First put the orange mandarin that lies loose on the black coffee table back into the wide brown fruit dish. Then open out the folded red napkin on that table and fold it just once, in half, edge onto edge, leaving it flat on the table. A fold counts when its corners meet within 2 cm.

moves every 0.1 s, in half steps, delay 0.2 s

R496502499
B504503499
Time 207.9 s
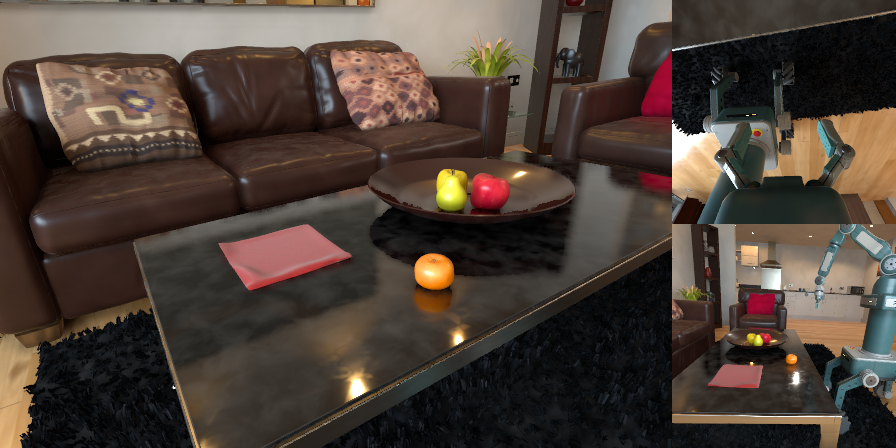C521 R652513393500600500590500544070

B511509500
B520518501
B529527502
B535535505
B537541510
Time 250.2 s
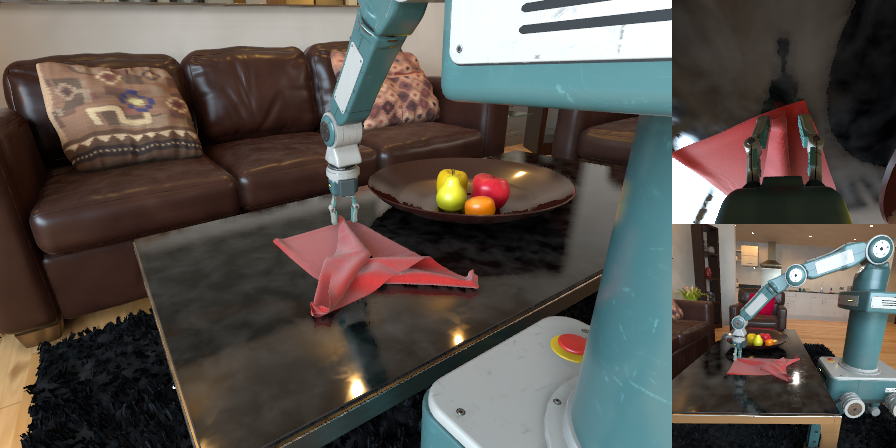C521 R505578455498599510598500520032

hold
R500502500500500500468
hold
hold
hold
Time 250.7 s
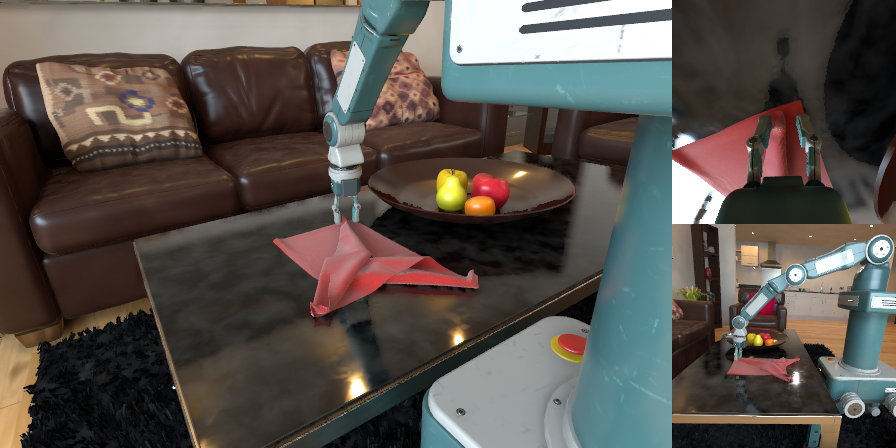C521 R505578455498599510598499520022

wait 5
R500502502
hold
R500504502
hold
hold
hold
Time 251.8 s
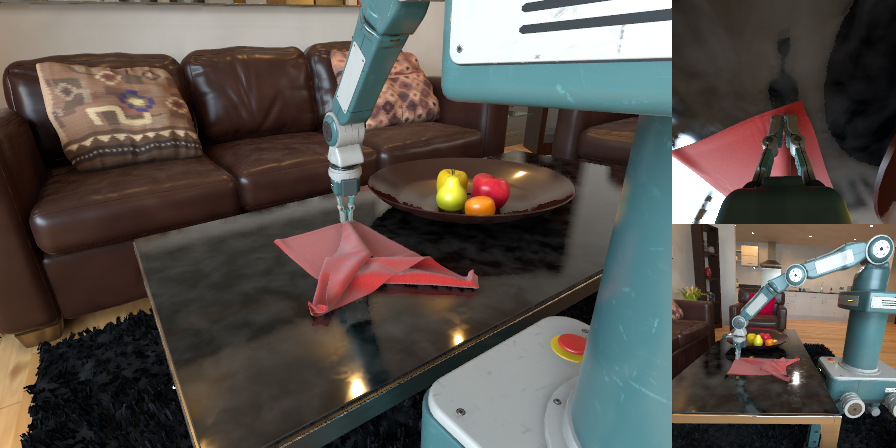C521 R505578455498599510598499520002

R492488497496498499500
R483472491494496499500
R472452485490492498500
R463440478486490498500
R454434470488486498500
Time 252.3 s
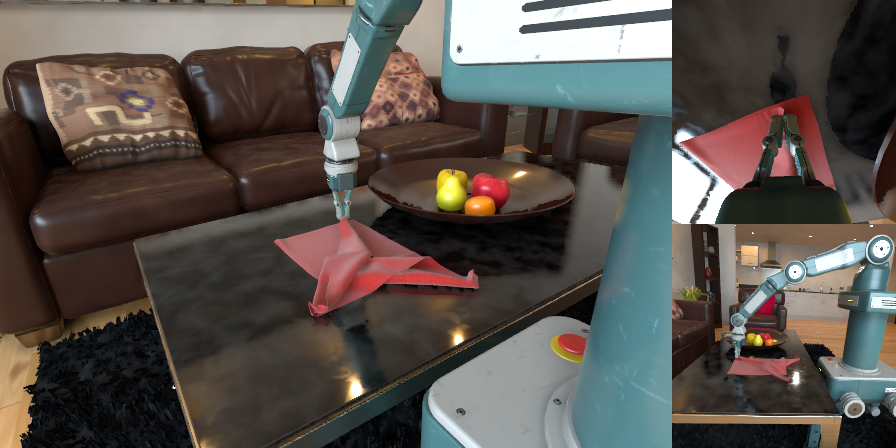C521 R502572453499600506597500523002

R447440465492484499500
R442446462496484499500
R438454459498482500500
R434462458500480500500
R432470456500480500500
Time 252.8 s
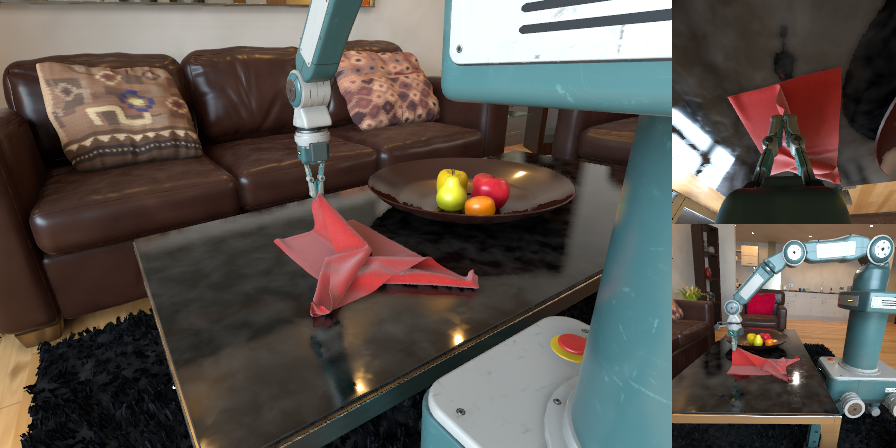C521 R488557445500600500593500536002

R431478454500480500500
R429486453500478500500
R427496453500478500500
R427504453500478502500
R429512453500478502500
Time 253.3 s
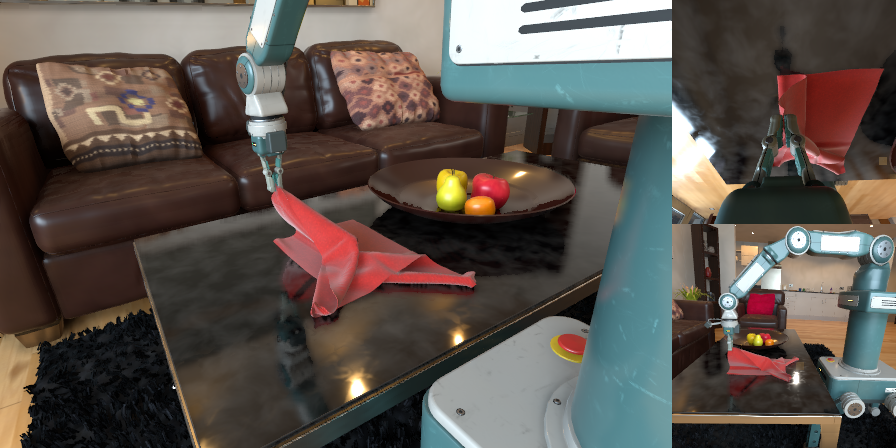C521 R469550432500600500584499554002

R429520453500478500500
R430532456500480500500
R434538458502482502500
R442544462501482504500
R449548467503484505500
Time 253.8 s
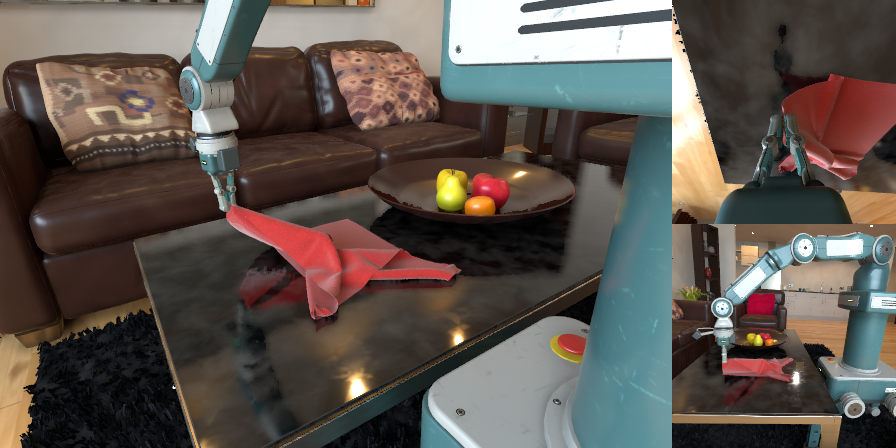C521 R449556419500600500572500569002

R460548473507488509500
R467544480510490514500
R472542483511492516500
R476542484512494514500
R478540486510494512500
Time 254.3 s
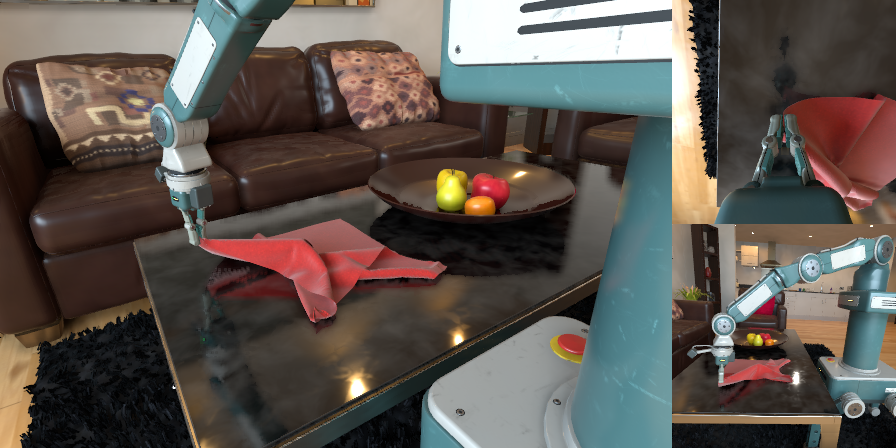C521 R437569411491599507562500578002

R482532489508494512500
R490518496
hold
hold
R500502500
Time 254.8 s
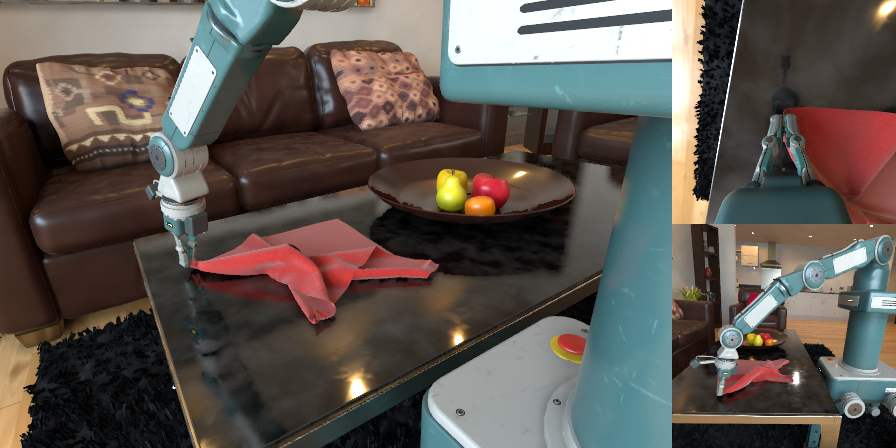C521 R433575408483598512559500581002

R500502500500500500524
hold
hold
hold
hold
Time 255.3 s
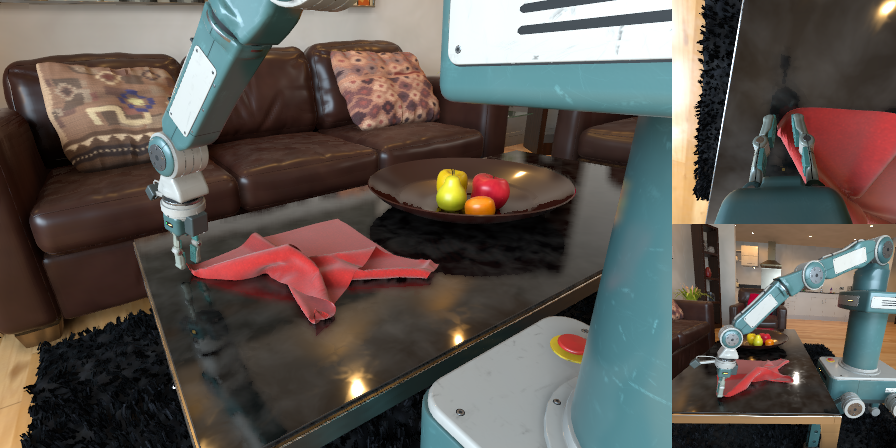C521 R433575408483598512559500580024

hold
R502488498
R509474495
R518462489498504502500
R532460479496512499500
R543470471494522499500
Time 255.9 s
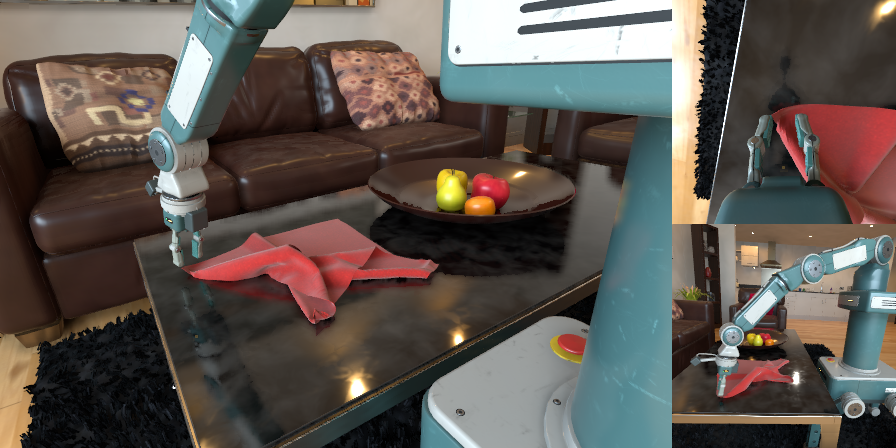C521 R434573408483598512559500580026

R553490464492530499500
R557498461492534499500
R557498461492534499500
R555500461490534498500
R557500463490534496500
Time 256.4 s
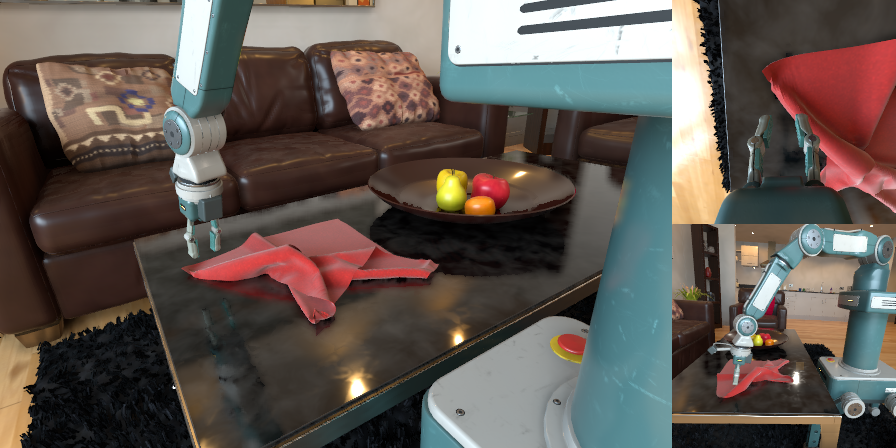C521 R447566398487599510578504563026

R557498463492534497500
R555498463494534499500
R555500463494534497500
R557498463492534497500
R557498461492534497500
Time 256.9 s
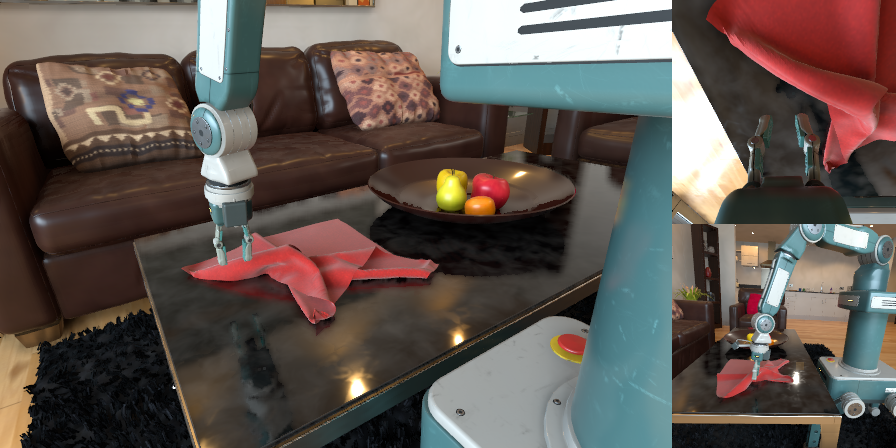C521 R461566389491599507593506537026

R555498461494536497500
R555500461495534495500
R555500463493534495500
R557500463491534492500
R557500463493534491500
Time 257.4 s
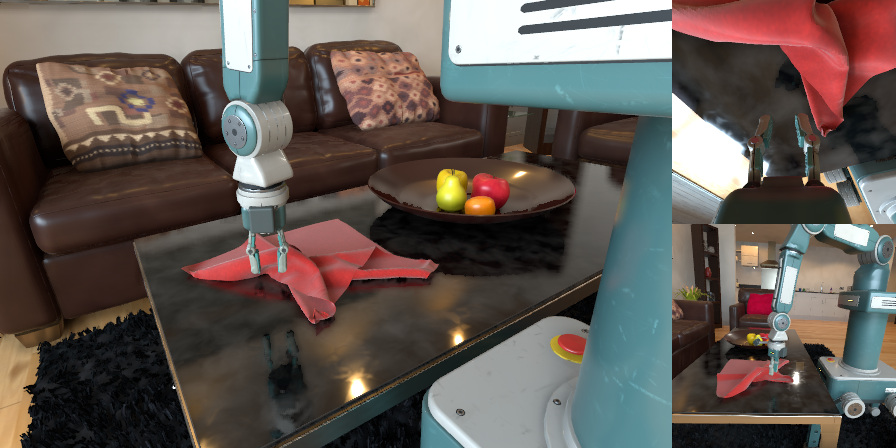C521 R478565377497600503600503501026

R550512466498528498500
R542524471503520505500
R532530479502510502500
R520528487
R509518493498500498500
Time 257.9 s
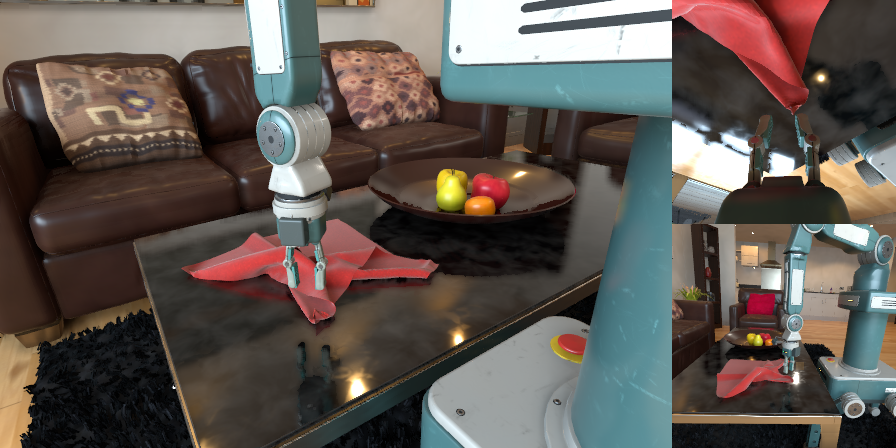C521 R491568368499600501597501475026

hold
R500502500
hold
R500502500500502502500
R500502500500514502500
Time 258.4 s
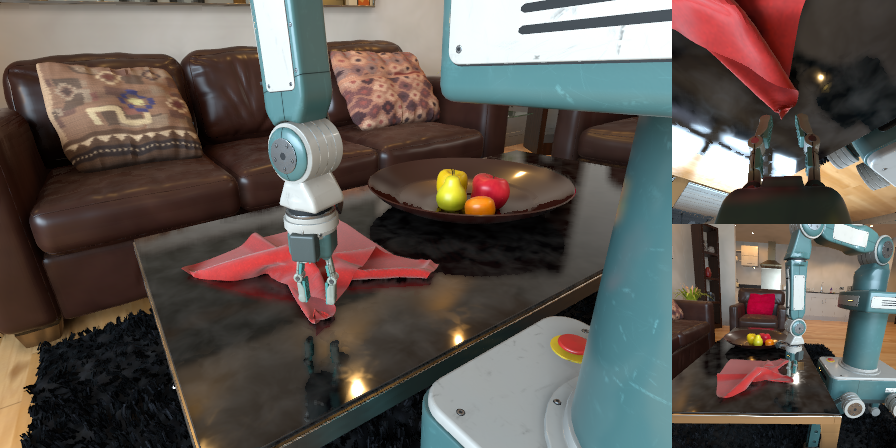C521 R493571367500600500597500475026

R502502498500528502500
R500502498500534500500
R500504498500534500500
R500504498500532500500
R500504498500532500500
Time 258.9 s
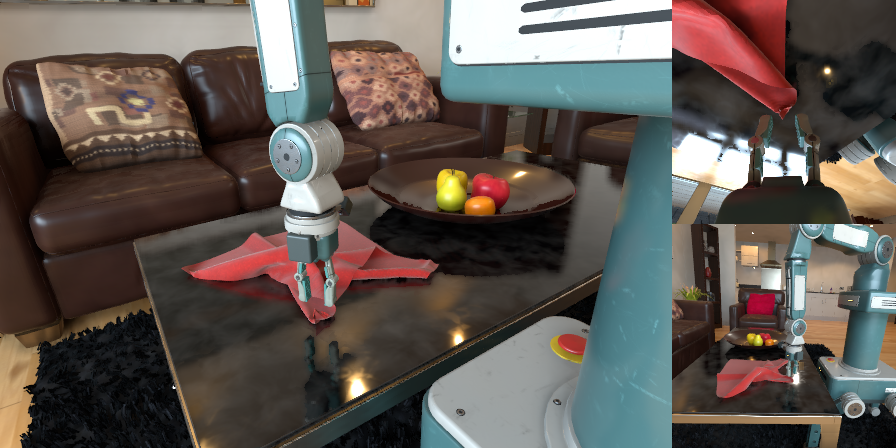C521 R493571367500600500589500455026

R500502498500534500500
R500502498500534500500
R500504498500532500500
R500506498500528502500
R502516498500516502500
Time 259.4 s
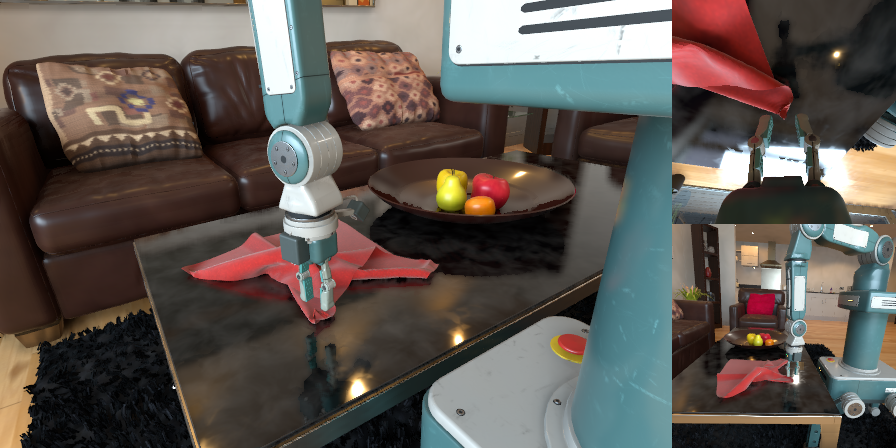C521 R493572367500600500571500429026

R503526496
R503530496
R500526498
R502516500
R500506500500500500500
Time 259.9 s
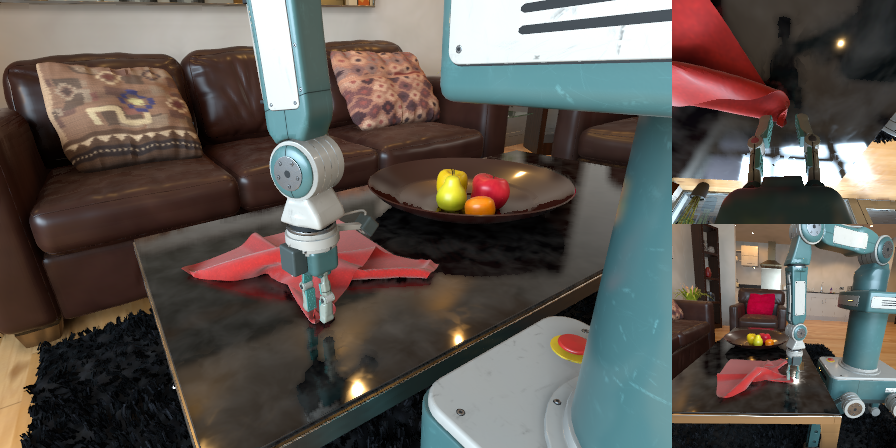C521 R493577366499600500563500423026

hold
R502500500500500500474
R502500500
hold
hold
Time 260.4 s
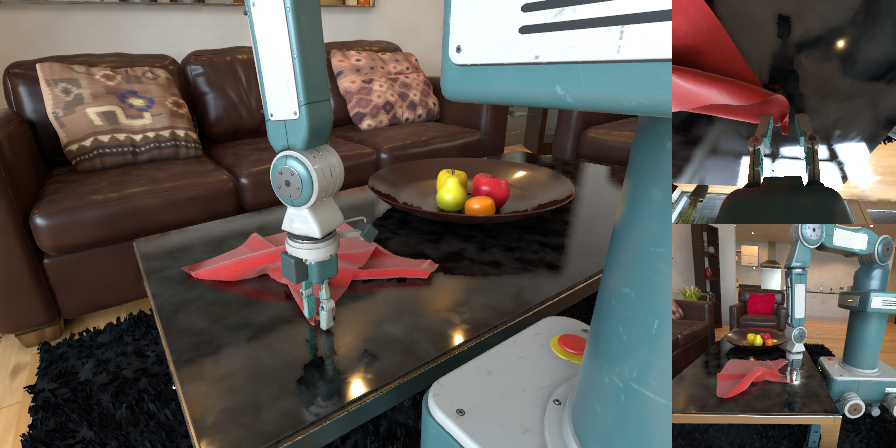C521 R493578366500600500563500423018

hold
hold
hold
R500494488500502500500
R500486474500504500500
R497476455500508500500
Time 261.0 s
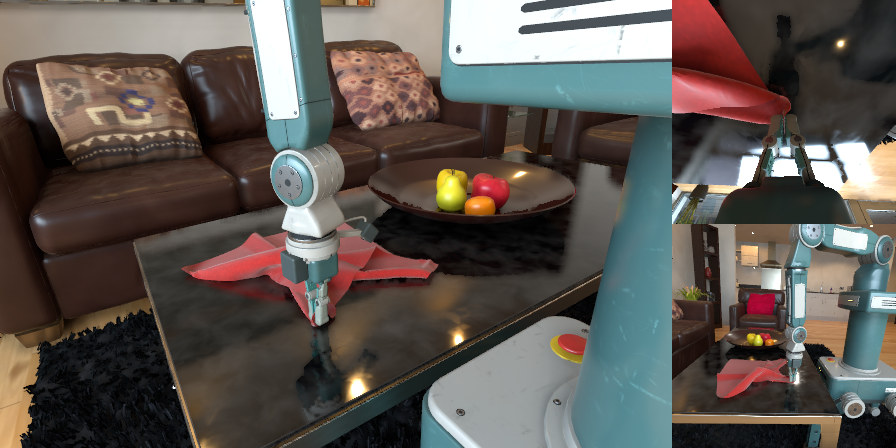C521 R493578365500600500563500422002

R494472438500512500500
R488472427500516500500
R483478422500518500500
R477486421500520500500
R475496423498522500500
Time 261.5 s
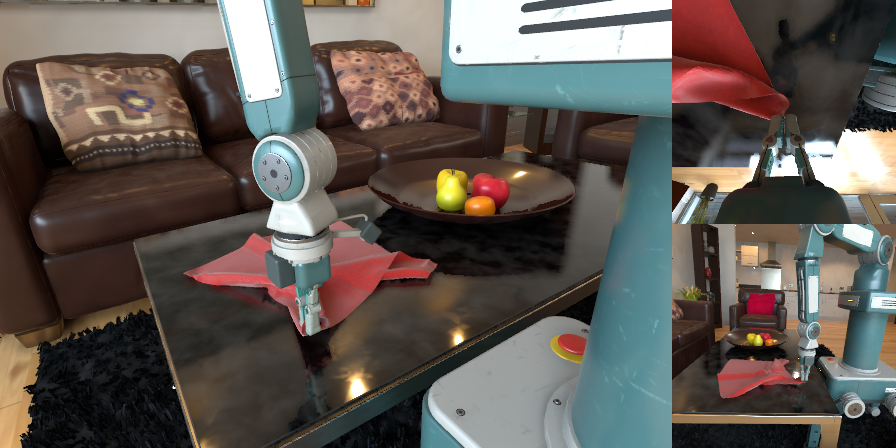C521 R491571350500600500554500416002

R468506428498522500500
R463514433500522502500
R461524445500520502500
R466530460500516502500
R473528477500512502500
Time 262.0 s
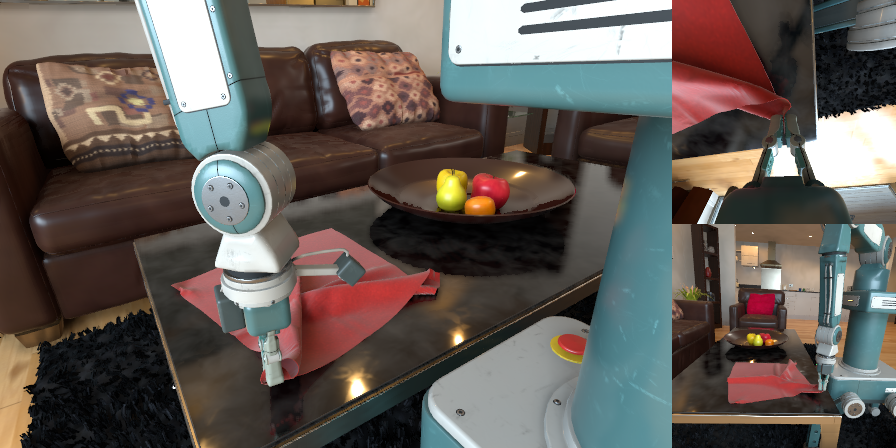C521 R482572330500600500536500407002

R480524488500508502500
R489514494500504502500
R498506498
hold
hold
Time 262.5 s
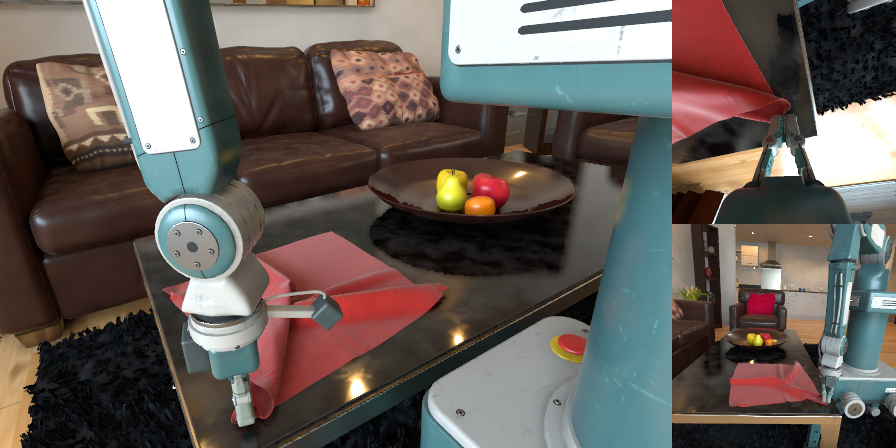C521 R476577325499600500528500404002

hold
hold
hold
R502500498
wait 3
R500502500500500500516
hold
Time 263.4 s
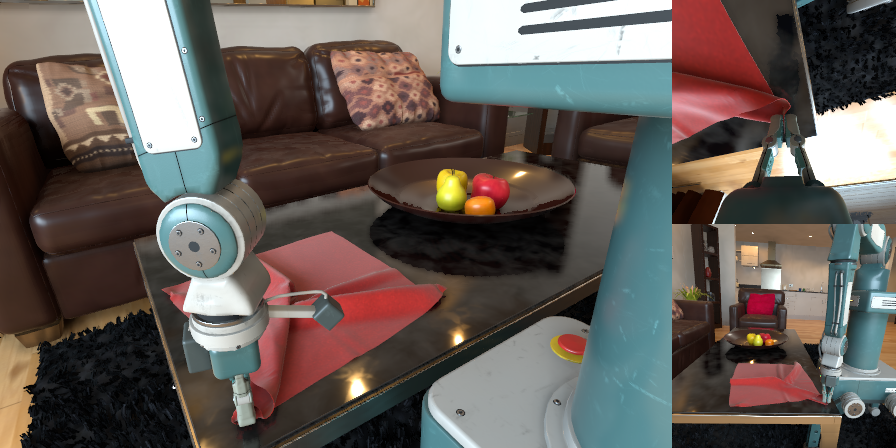C521 R476577325499600500528500404002

hold
hold
hold
hold
R502486502
R503466507
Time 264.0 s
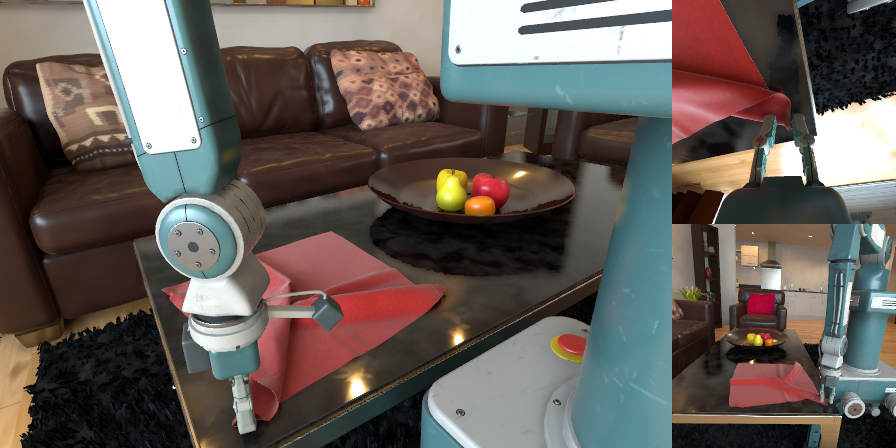C521 R476577325499600500528500404018

R504446515
R506436523502498500500
R508450534502488502500
R510470546502478502500
R512488559502470502500
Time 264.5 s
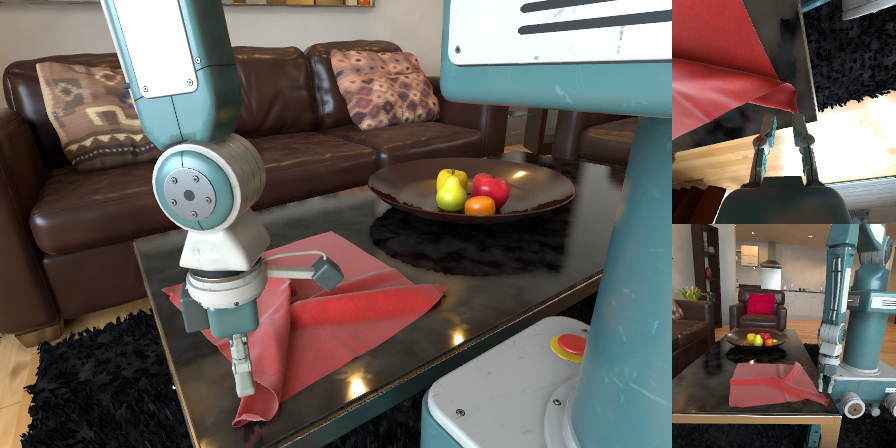C521 R476566328498600501529501404018

R511498567502466502500
R513502569504464503500
R513504569506464503500
R512504571506464503500
R512504571504464503500
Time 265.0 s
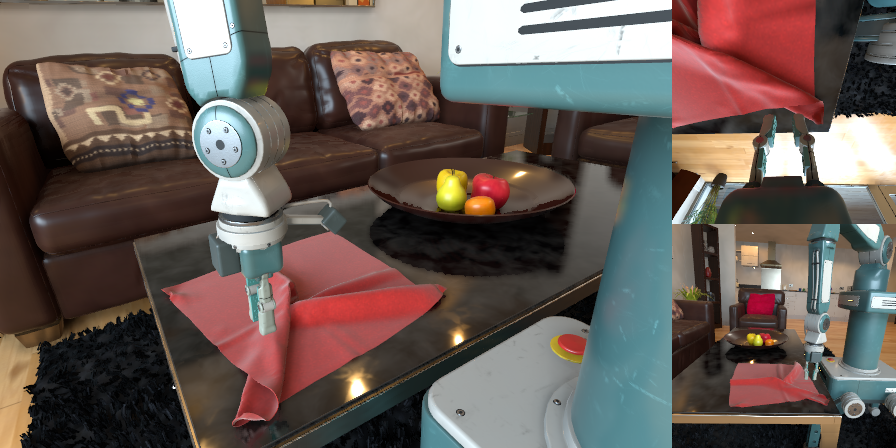C521 R479562344496600502554504416018

R513504569506466501500
R513502569506466501500
R513502569506464501500
R513502569506464501500
R513504569508464501500
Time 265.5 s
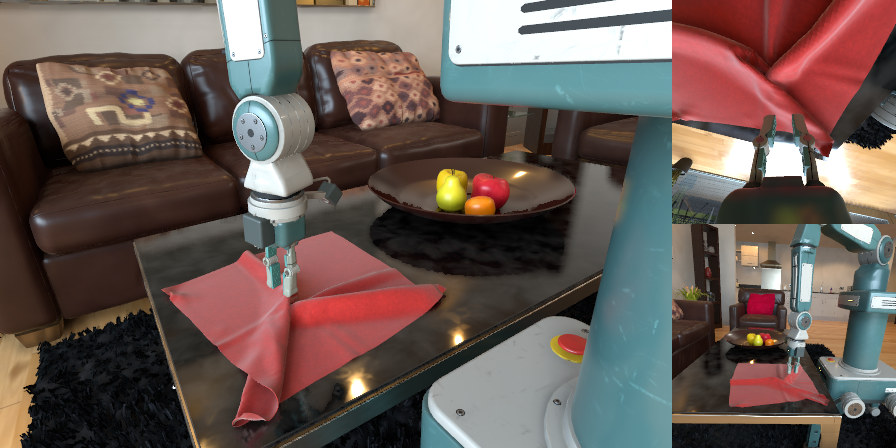C521 R483563366493600504581508442018

R512504571510466502500
R512502571510466502500
R512502571510464500500
R515504569503464494500
R515504569498466489500
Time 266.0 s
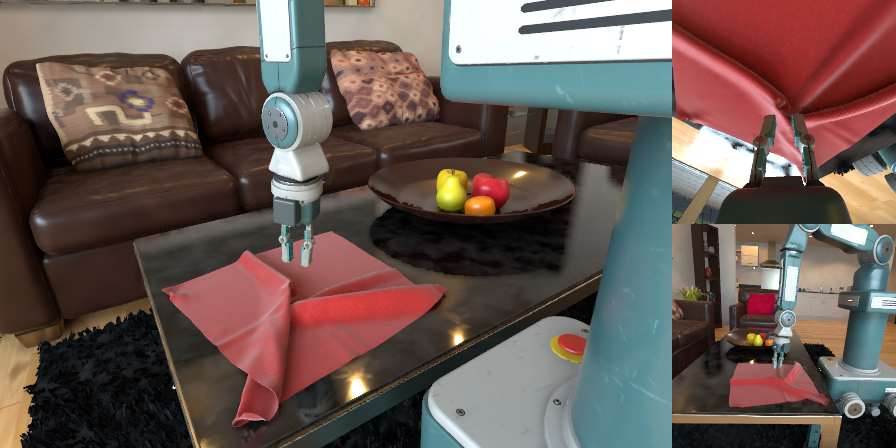C521 R486563384490599509595512470018

R514502571501466492500
R512502571508464499500
R512502571512464502500
R512502571512464500500
R513504569511464498500
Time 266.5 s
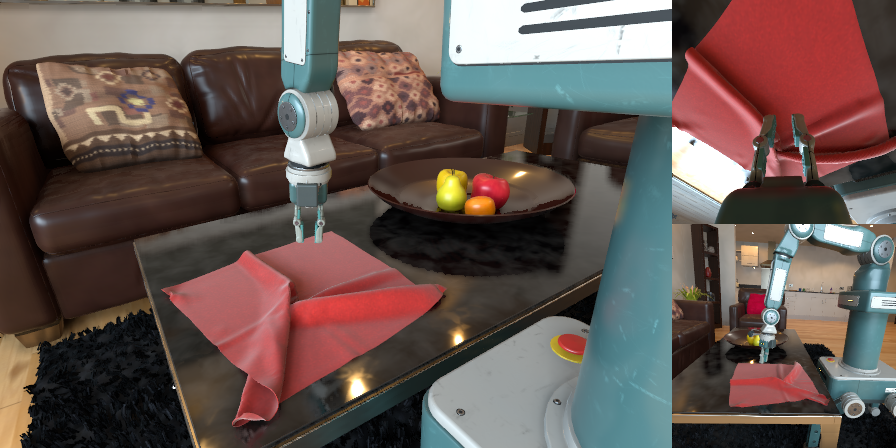C521 R489564405492599511599508507018

R513506569509466497500
R513514565507472497500
R513524557505478497500
R510538548505486497500
R507548542
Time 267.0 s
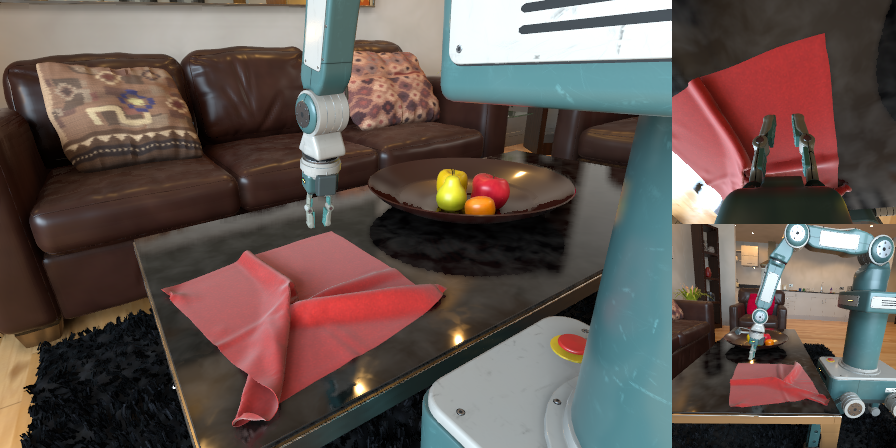C521 R493566424490598515593504537018

R505544529
R505534521
R502518511
hold
hold
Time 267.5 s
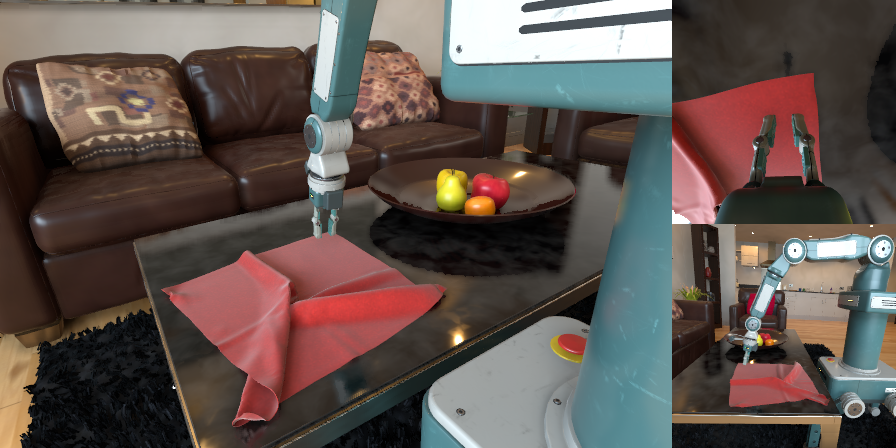C521 R494576432490598516591502540018

R500502500
R500504500
R500506500
R498508500
R498508500
R500506500
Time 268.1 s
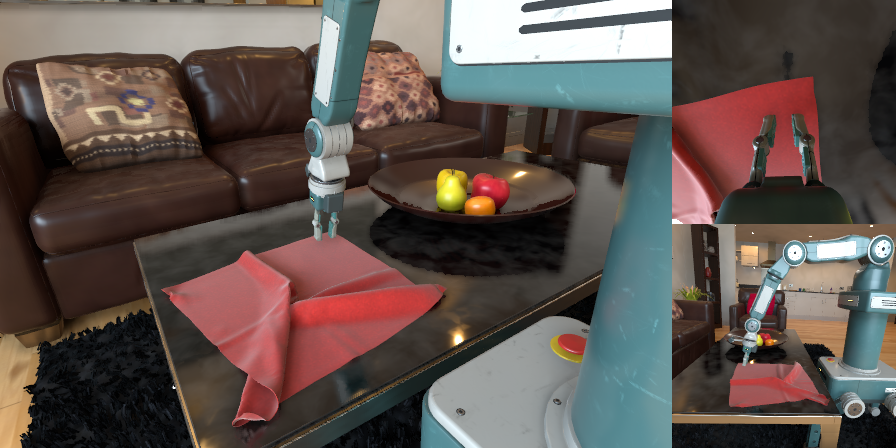C521 R494577433490598517591502540018

R502506500
R502506500
R500506500
R500506500
R500506500
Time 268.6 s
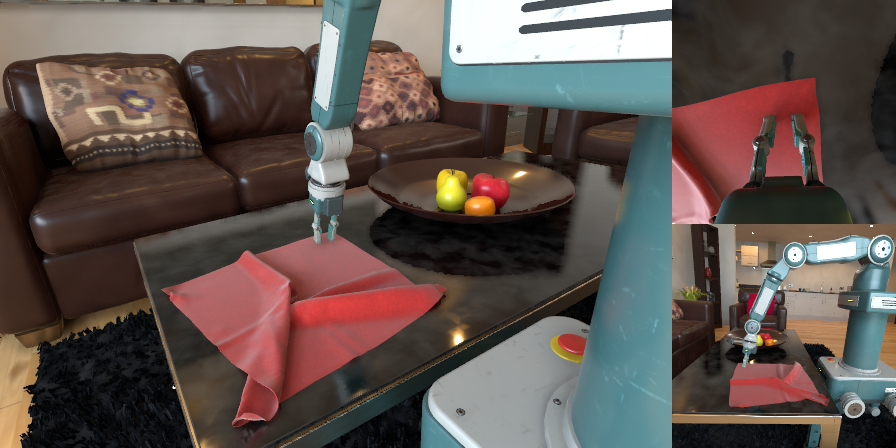C521 R494578432490598517591502540018

R502502500
hold
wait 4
R502502502
R504502513
R508502526
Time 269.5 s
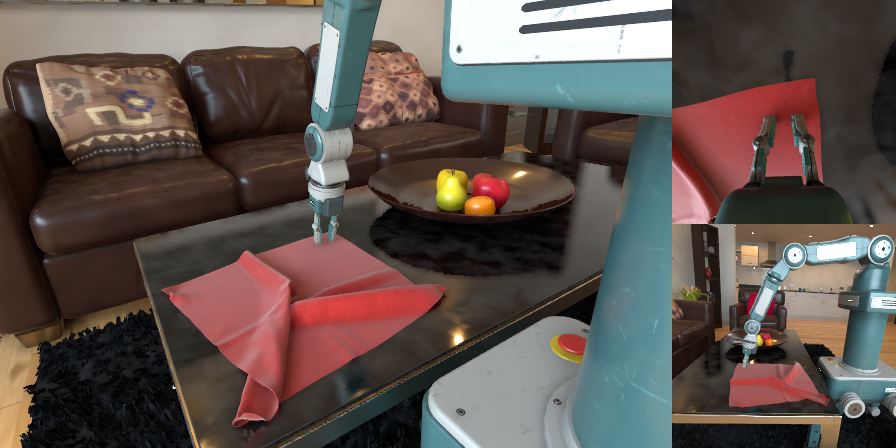C521 R494579433490598517591502540018

R512502537
R515502543
R516500547
R514498547
R514500547
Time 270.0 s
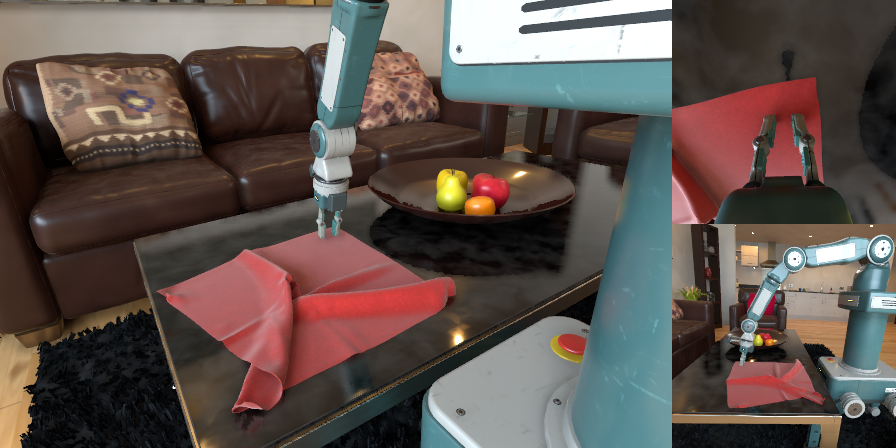C521 R497579441490598516591502540018

R515502545
R514502547
R512502547502500498500
R512504538
R509506528
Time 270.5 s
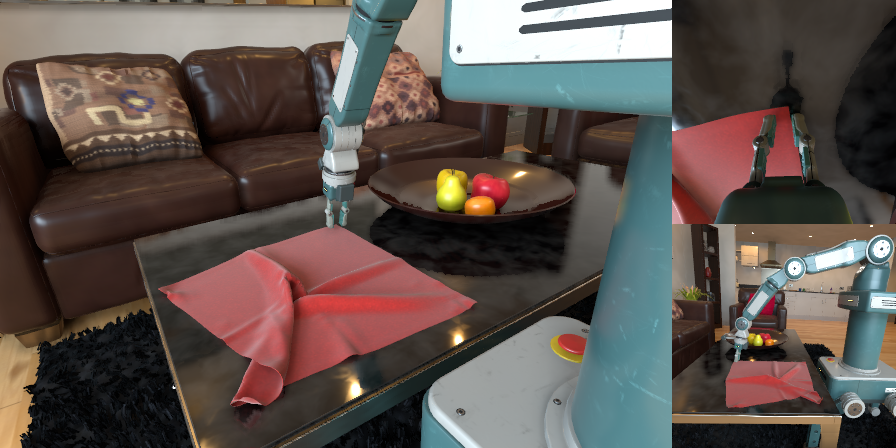C521 R500578454490598516591502541018

hold
R499502504
hold
hold
R501492496
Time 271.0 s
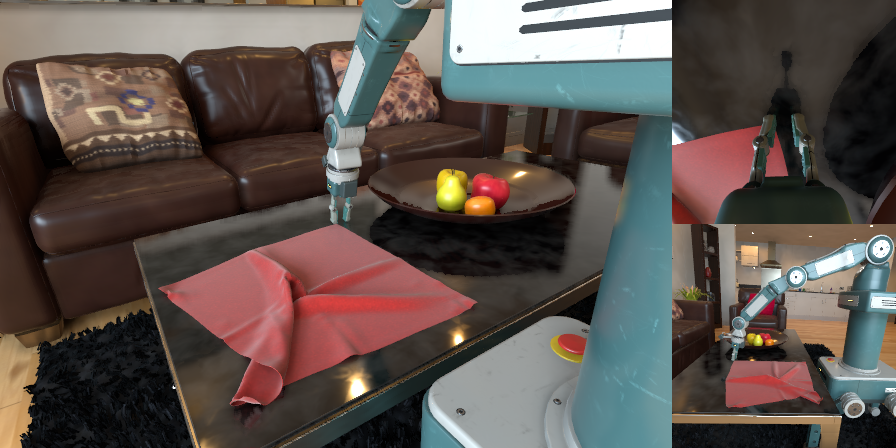C521 R502579459491598517591501541018

R501480484498500500500
R500474462494496497500
R505476436489492492500
R506484418484486489500
R507494412480484488500
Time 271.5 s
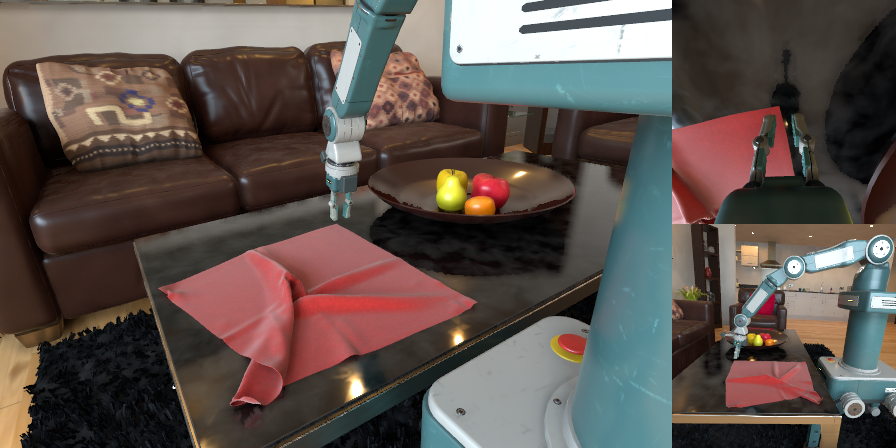C521 R502574450493599513590500543018

R505508424483488491500
R503518444489492494500
R502524462
R502524478
R502516488
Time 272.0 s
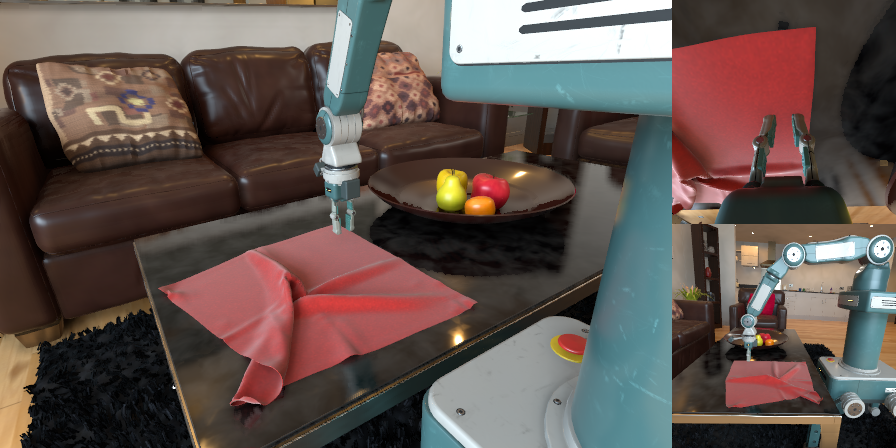C521 R503576433500600501586500552018

hold
hold
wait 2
R500504500
R500506500
R500506500
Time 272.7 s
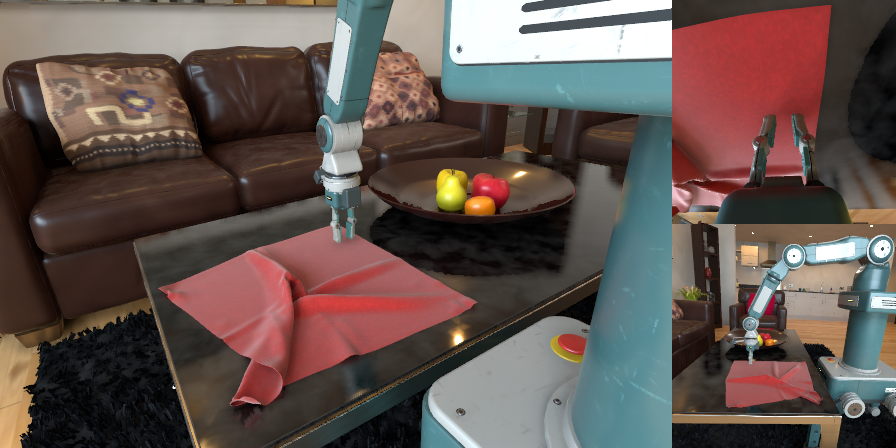C521 R503577431500600500586500552018

R502506502
R502506502
R500506500
R500506500500500500500
R500506500
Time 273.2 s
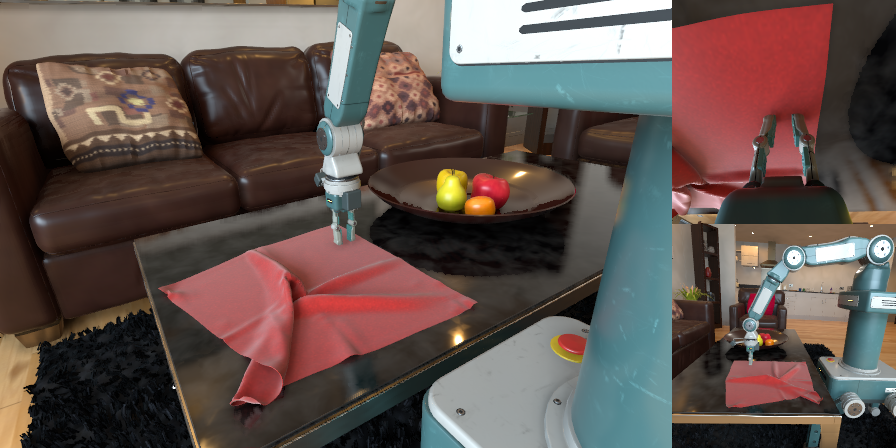C521 R503579431500600500586500552018

R500502500
hold
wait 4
R503502505
R506504513
R510504524
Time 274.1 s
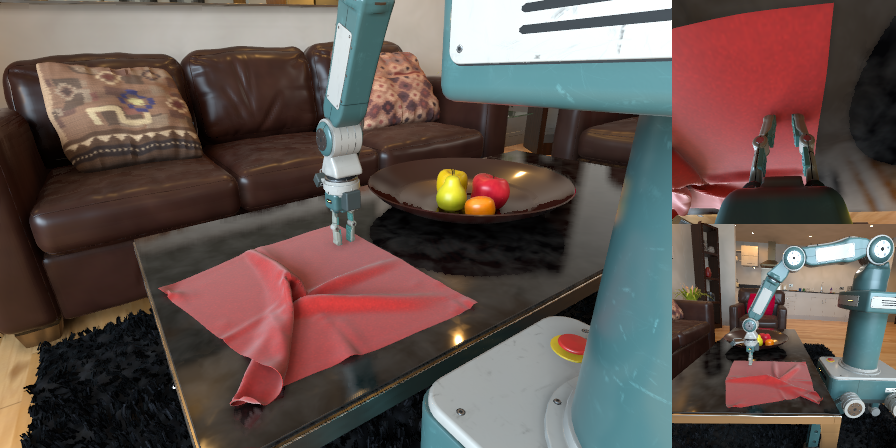C521 R503579431500600500586500552018

R514504535
R517506541
R517506543
R515506541
R513506533
